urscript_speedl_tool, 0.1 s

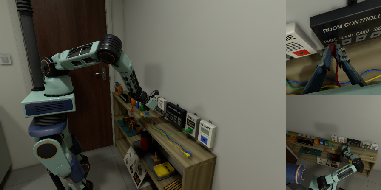R 149 421 984, 69 65 31, 41 0 -91, 14. Base. Camera 501, 0 28 96, 100 0 0

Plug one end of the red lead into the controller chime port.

speedl(in_tool([0.009, 0.000, 0.016, 0.00, 0.00, 0.00]), a=5)
rq_move(255)
set_base([0.000, 0.000, 0.00])
